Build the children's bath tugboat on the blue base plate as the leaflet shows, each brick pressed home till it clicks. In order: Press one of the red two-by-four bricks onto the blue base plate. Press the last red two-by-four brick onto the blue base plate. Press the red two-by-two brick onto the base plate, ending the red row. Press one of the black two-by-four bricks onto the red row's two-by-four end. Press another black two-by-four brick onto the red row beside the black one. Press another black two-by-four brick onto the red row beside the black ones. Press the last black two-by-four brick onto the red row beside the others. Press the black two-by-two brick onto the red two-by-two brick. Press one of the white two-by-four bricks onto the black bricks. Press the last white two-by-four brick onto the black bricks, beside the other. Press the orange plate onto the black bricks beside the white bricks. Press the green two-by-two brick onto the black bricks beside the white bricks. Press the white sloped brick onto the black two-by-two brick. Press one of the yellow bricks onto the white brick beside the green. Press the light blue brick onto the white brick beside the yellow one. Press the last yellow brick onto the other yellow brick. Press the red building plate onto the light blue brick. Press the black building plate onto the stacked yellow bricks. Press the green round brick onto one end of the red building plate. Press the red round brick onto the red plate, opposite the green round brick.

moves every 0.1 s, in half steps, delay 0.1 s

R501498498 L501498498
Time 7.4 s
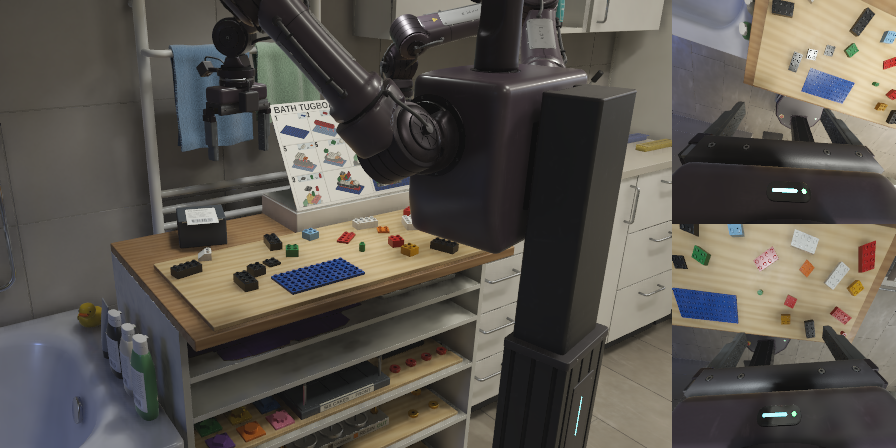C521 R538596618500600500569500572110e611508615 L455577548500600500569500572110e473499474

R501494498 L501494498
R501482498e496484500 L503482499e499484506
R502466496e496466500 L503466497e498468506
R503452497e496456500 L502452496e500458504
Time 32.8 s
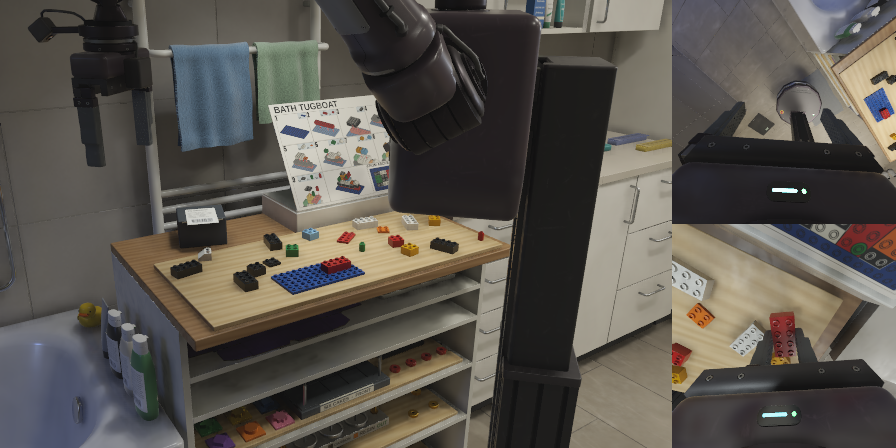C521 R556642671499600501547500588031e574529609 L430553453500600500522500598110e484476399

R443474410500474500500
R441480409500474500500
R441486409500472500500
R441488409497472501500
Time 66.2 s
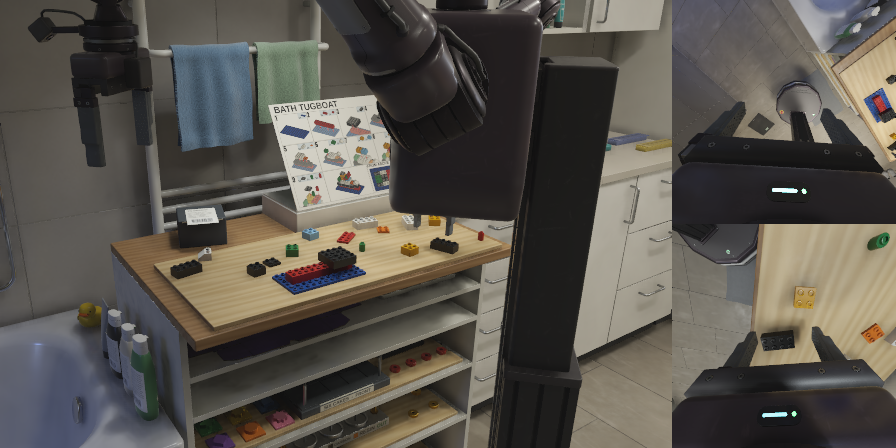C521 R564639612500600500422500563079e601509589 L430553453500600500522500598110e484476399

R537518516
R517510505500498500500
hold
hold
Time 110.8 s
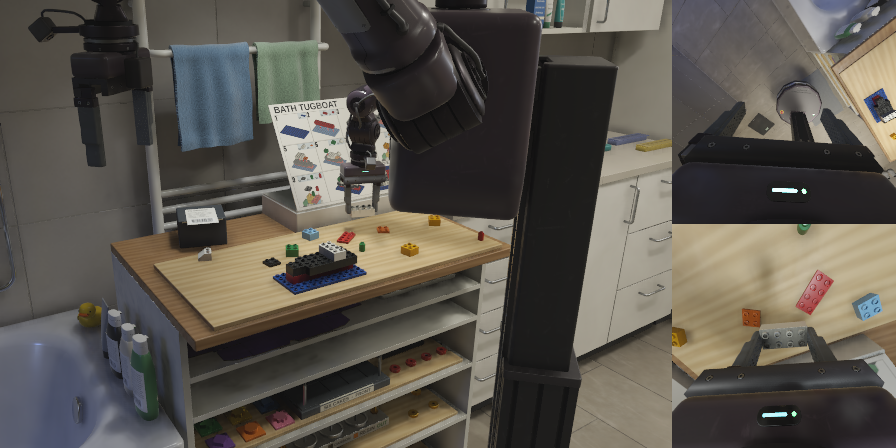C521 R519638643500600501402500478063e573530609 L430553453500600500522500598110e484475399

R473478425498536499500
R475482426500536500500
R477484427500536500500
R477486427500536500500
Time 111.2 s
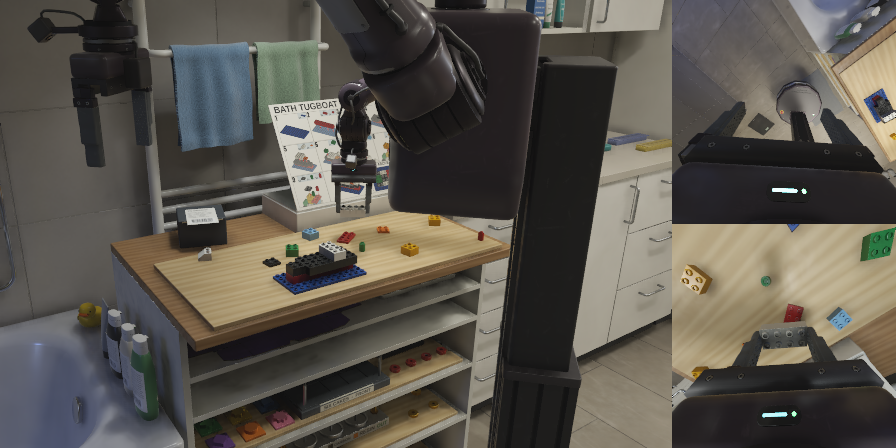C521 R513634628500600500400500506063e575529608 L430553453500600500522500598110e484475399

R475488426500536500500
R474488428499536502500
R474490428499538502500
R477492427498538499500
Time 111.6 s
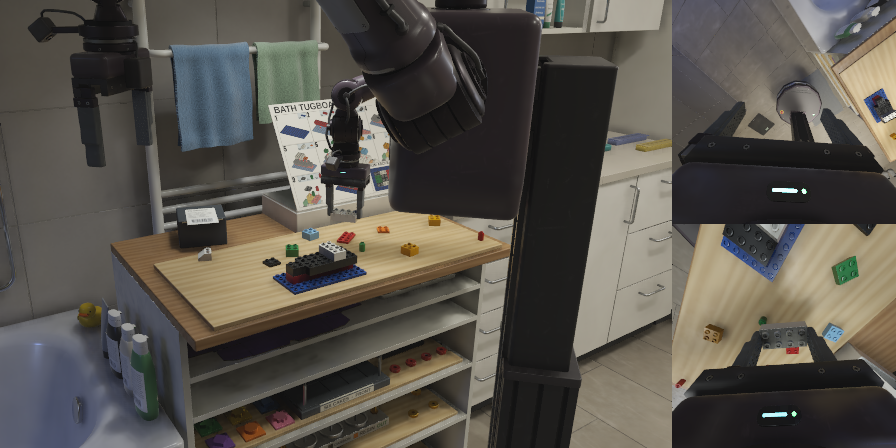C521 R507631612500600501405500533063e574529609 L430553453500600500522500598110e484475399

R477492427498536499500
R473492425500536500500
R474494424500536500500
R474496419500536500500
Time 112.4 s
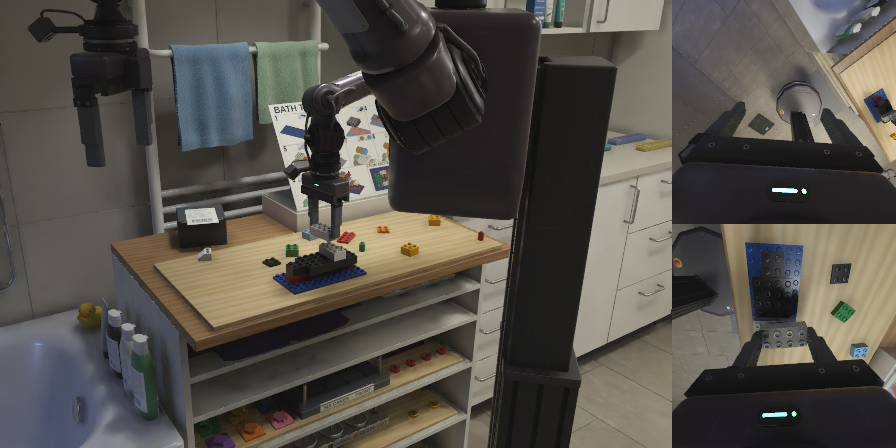C521 R496630581500600500434500575063e555533612 L430553453500600500522500598110e484475399

R495514476500512500500
hold
hold
hold
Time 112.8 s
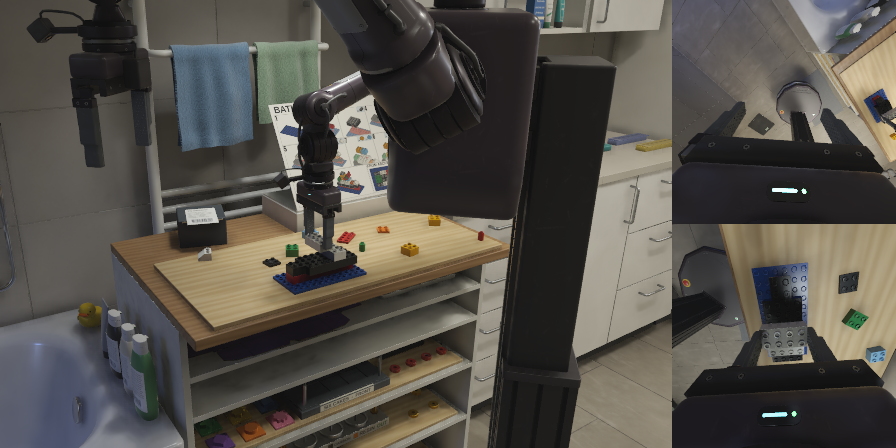C521 R493633573501600500444500583063e548534612 L430553453500600500522500598110e484475399

R501498498
R501506498
R504520500
R506526502
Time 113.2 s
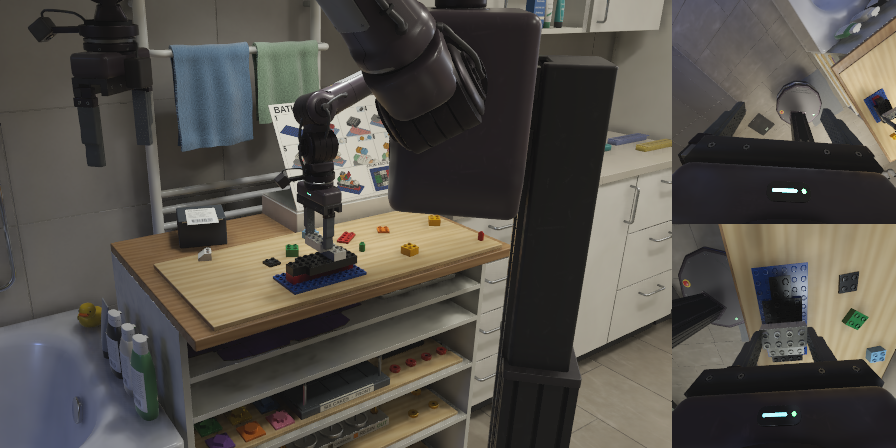C521 R493633573500600500444500583063e548534612 L430553453500600500522500598110e484475399

R506522502
R506514501
R507510499
R505506498
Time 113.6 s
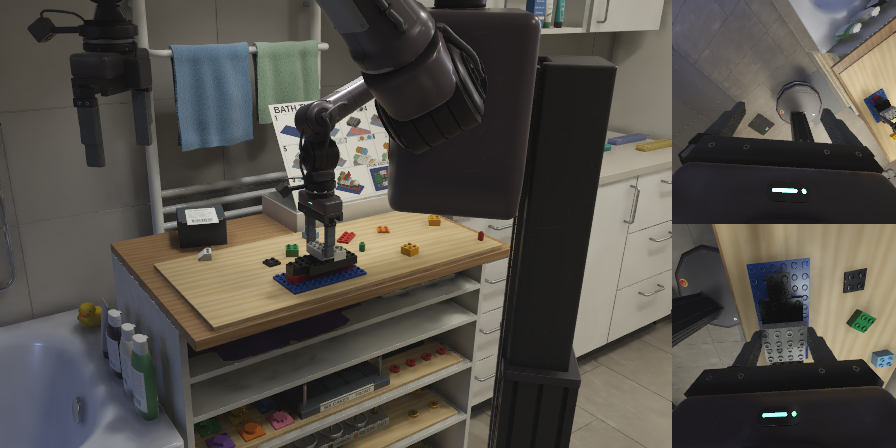C521 R494638574500600500444500583063e548536612 L430553453500600500522500598110e484475399

R503502497
hold
R500500500
R498500499
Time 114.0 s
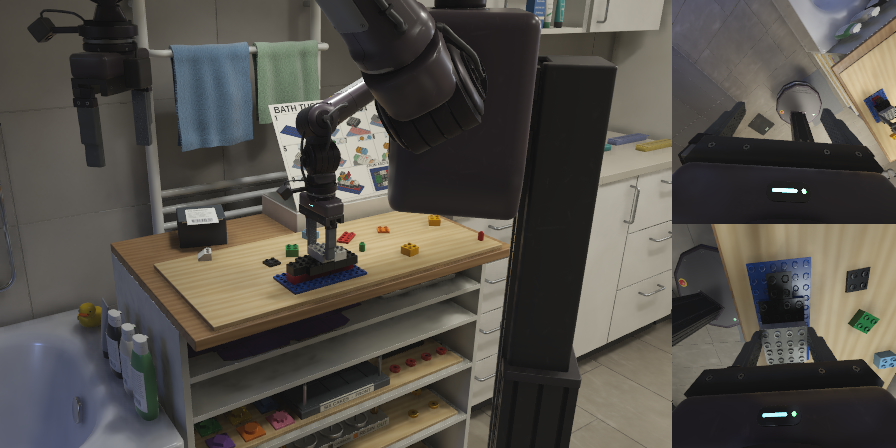C521 R494639574500600500444500583063e548536612 L430553453500600500522500598110e484475399

R500498496
hold
R498498499
R497502501
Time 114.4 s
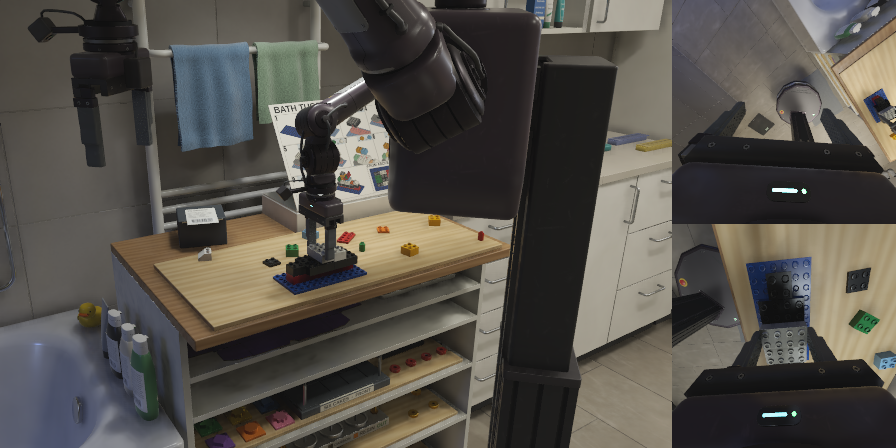C521 R494639574501600500444500583063e547536612 L430553453500600500522500598110e484475399

R500510500
R503516499
R504524500
R506522502
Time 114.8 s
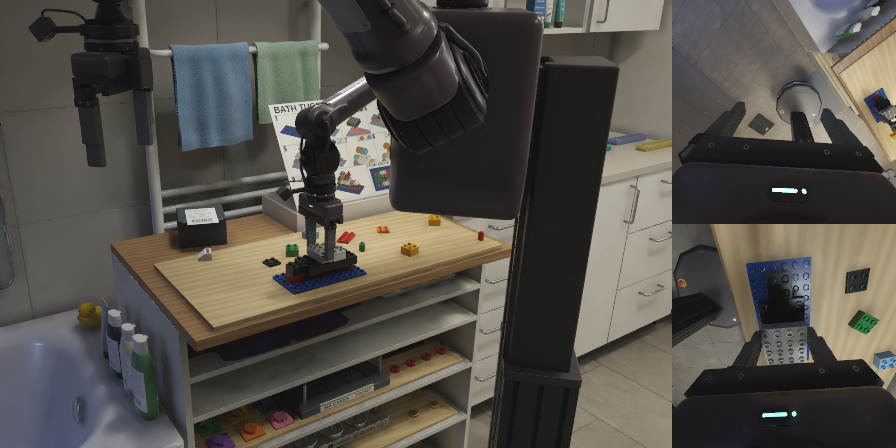C521 R494640574500600500444500583063e547536612 L431553453500600500522500598110e484475399

R506504501500500500500
R504500500
R504498500
hold
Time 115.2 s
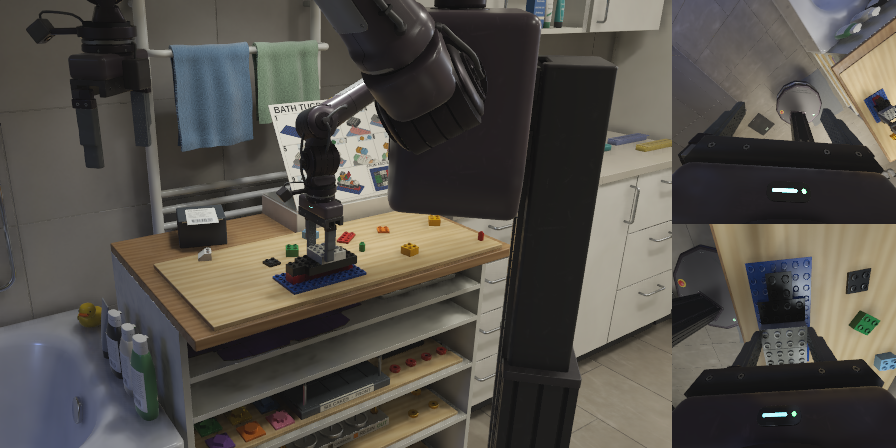C521 R493640574500600500444500583063e547536612 L430554453500600500522500598110e484475399

hold
hold
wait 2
R501498498500500500510
hold
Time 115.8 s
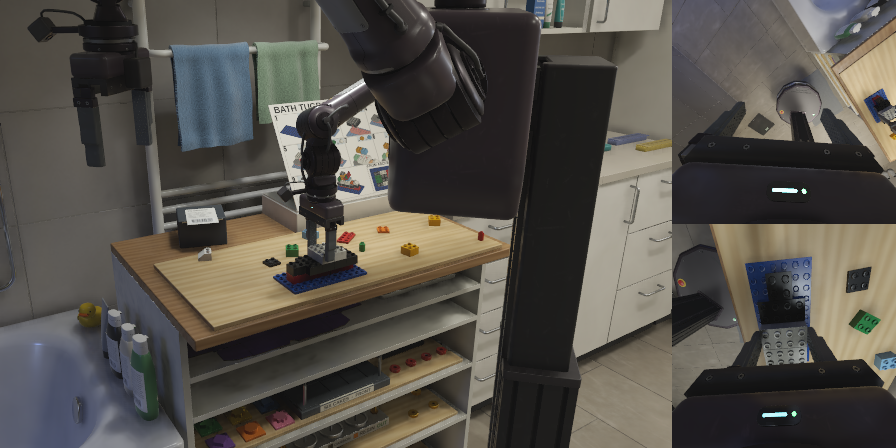C521 R494640574500600500444500583063e548536612 L430553453500600500522500598110e484475399

hold
hold
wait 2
R503496499
R503482499
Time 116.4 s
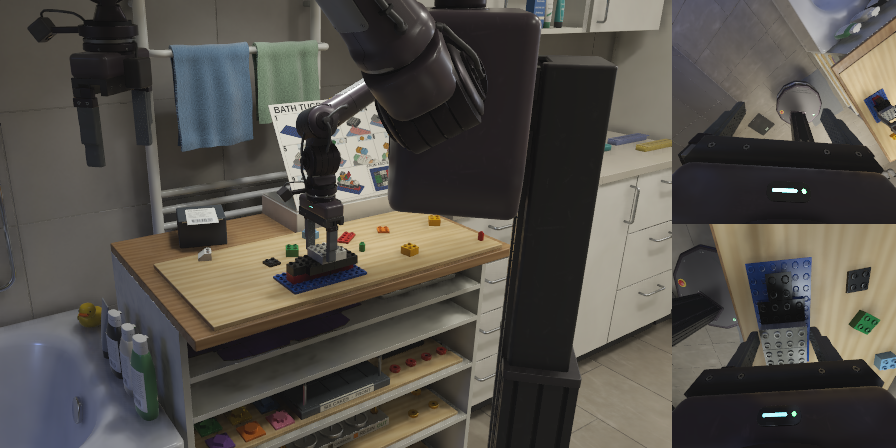C521 R494640574500600500444500583073e547536612 L430553453500600500522500598110e484475399

R506464502
R518458529500506500500
R535462561500512500500
R550476580500516500500
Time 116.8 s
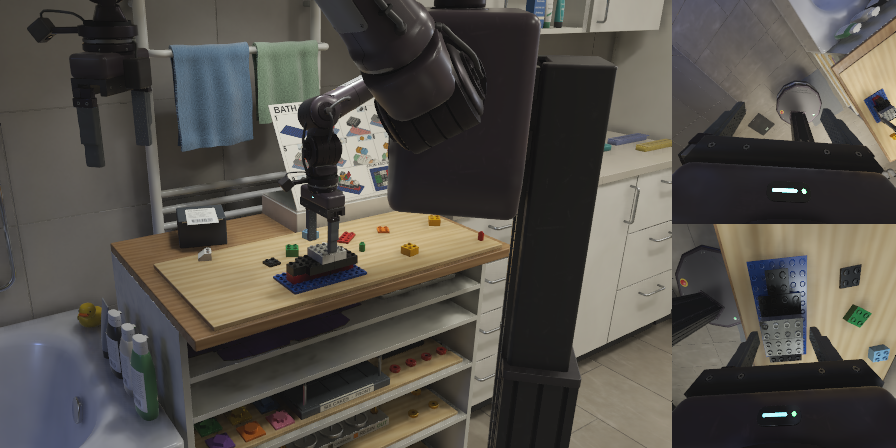C521 R495634577500600500446500584073e553534612 L430553453500600500522500598110e484475399

R555488591500518500500
R556498594500520500500
R554502593500522500500e564490484
R554504593500522500500e555496484
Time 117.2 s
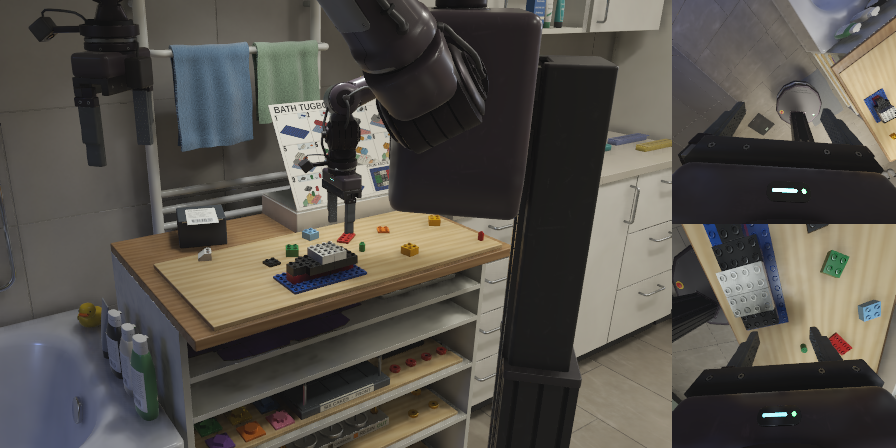C521 R507631596500600500457500591073e572530609 L431553453500600500522500598110e484475399

R554506593500522500500e544498484
R554510593502522501500
R556512592503522499500
R556514594501522498500
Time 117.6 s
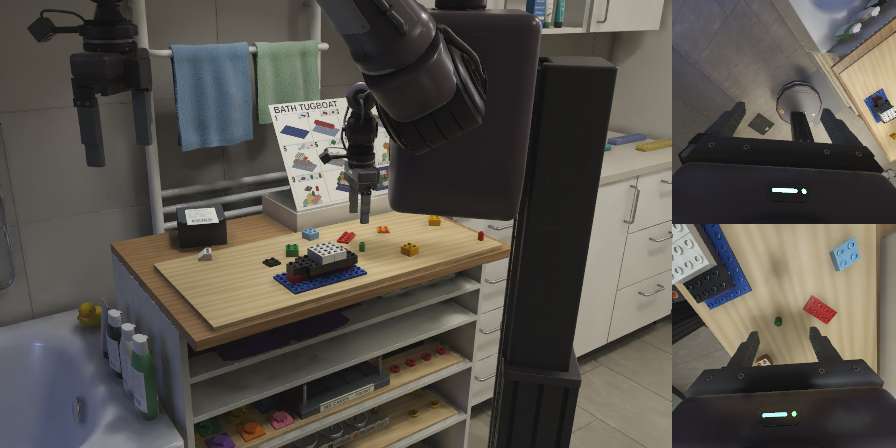C521 R518633617500600500473500596073e583529605 L430553453500600500522500598110e484475399

R552518592500520500500
R548522586502518501500
R546526576502516501500
R535526554502512501500
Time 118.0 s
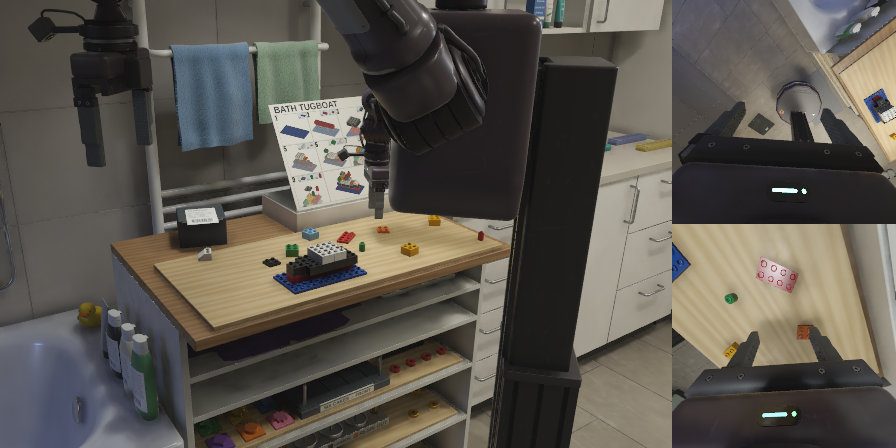C521 R529637638500600500488500599073e583528605 L430553453500600500522500598110e484475399

R522524531502508501500
R510514513
hold
hold
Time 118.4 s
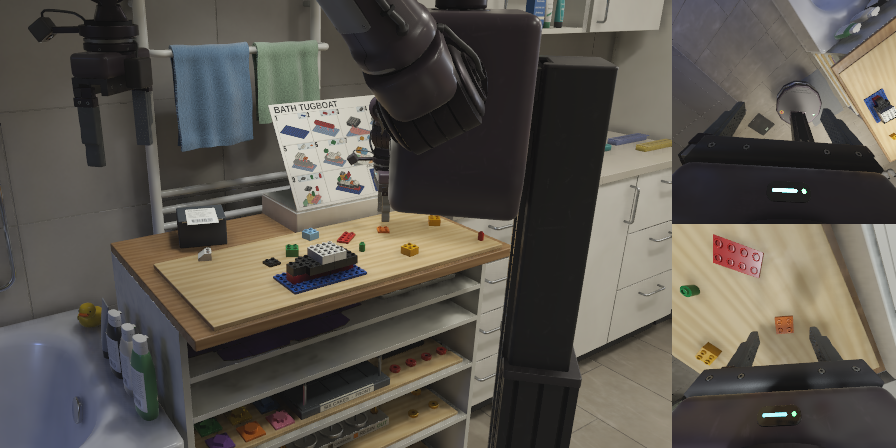C521 R535643646500600500495500600073e580528606 L430553453500600500522500598110e484475399

hold
hold
hold
R502516496500502500474
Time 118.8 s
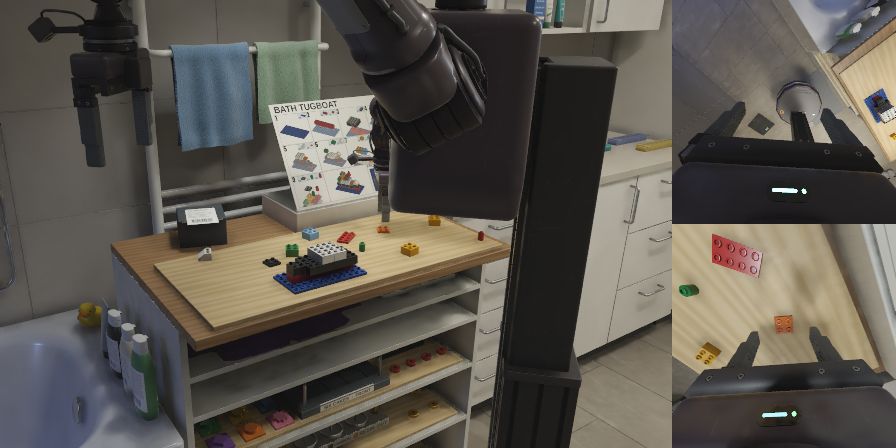C521 R535643646500600500495500600073e580528606 L430553453500600500522500598110e484475399

R502532496
R501538498
R501534498
R501520498
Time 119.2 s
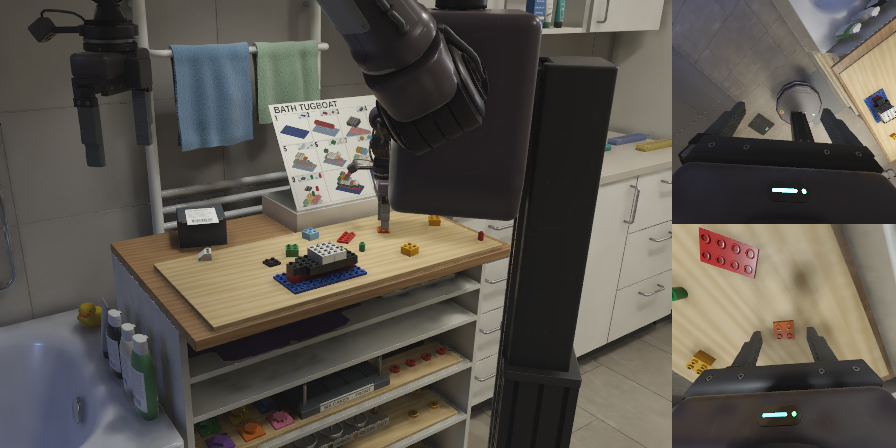C521 R535650646500600500496500600057e576529608 L430553453500600500522500598110e484475399

R503504497
hold
hold
hold
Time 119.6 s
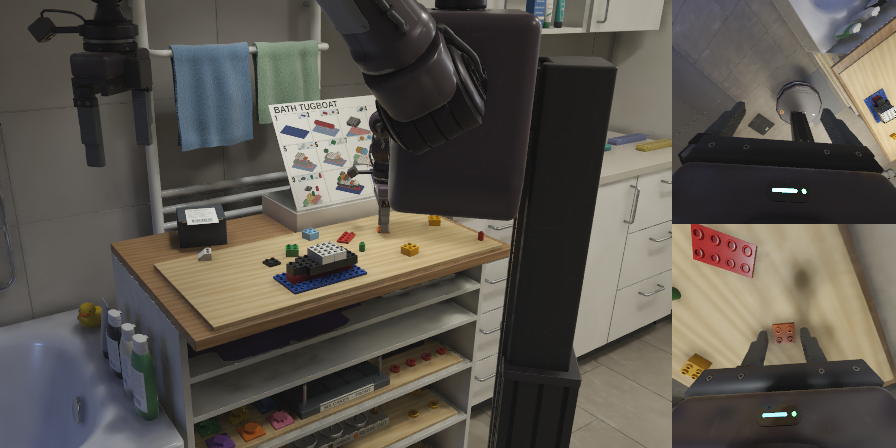C521 R535651646500600500496500600047e575530608 L430553453500600500522500598110e484475399

hold
hold
hold
R501498498500500500460
R501498498500500500460
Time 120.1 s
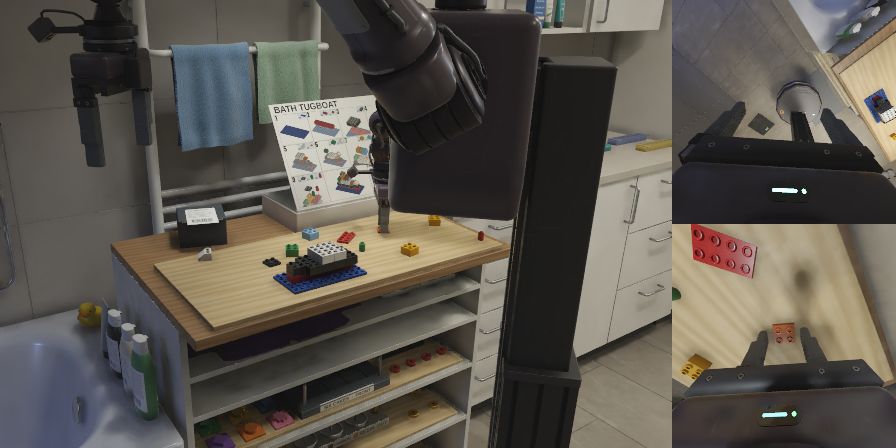C521 R535652646500600500496500600047e575530608 L430553453500600500522500598110e484475399

R501498498500500500460
hold
R502498496500500500466
hold
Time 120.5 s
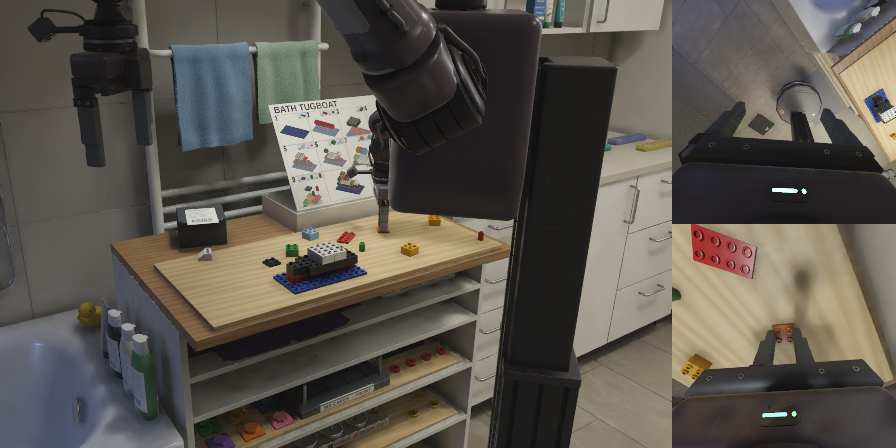C521 R535652646500600500496500600025e574530608 L430553453500600500522500598110e484475399

R502488496
R502472496
R492456483500496500500e525500491
R478444460500492500500
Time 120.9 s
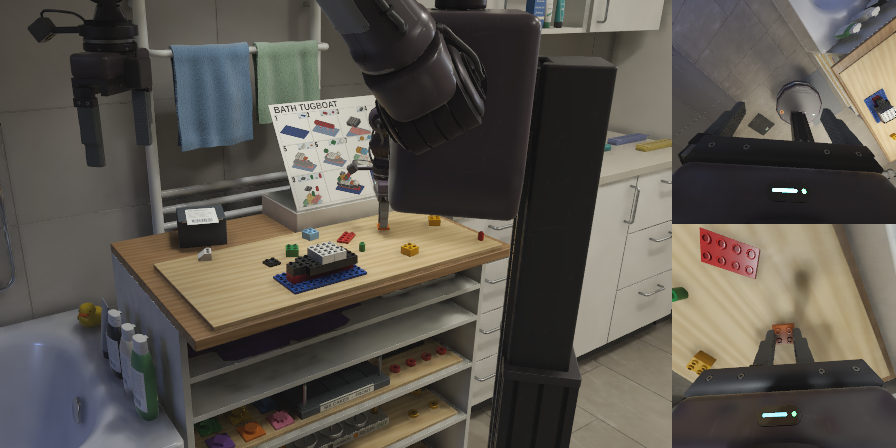C521 R534648646500600500496500600025e576529608 L430553453500600500522500598110e484475399

R464444437500488500500
R455452422500484500500
R448462414500482500500
R445472411500482500500
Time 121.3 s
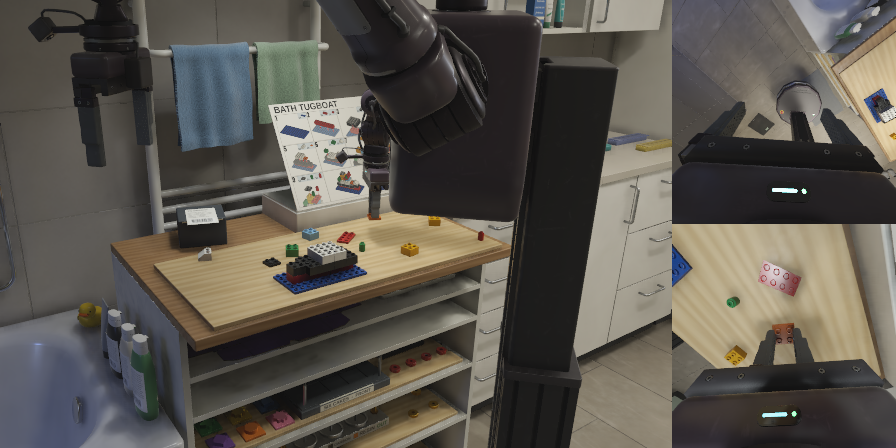C521 R526637632499600500485500599025e583528605 L430553453500600500522500598110e484476399

R445478409500482500500
R448480408500480500500
R448482408498480499500
R446484407498480499500
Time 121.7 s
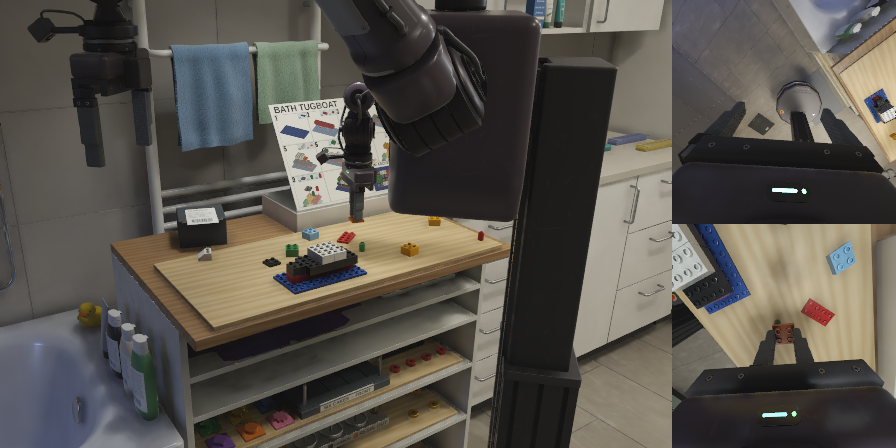C521 R513632612500600500471500596025e580528606 L430553453500600500522500598110e484476399

R446488407500482500500
R444490406500482500500
R444492406500482500500
R444494406500482500500e409514515
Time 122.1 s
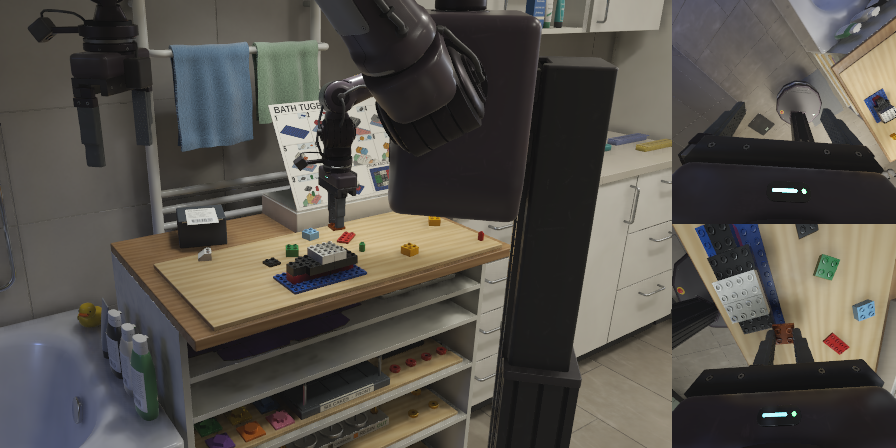C521 R501630592500600500458500591025e568531610 L430553453500600500522500598110e484476399

R448500408500482500500e400508509
R449504415499484502500
R460508431499488502500
R475516452500492500500
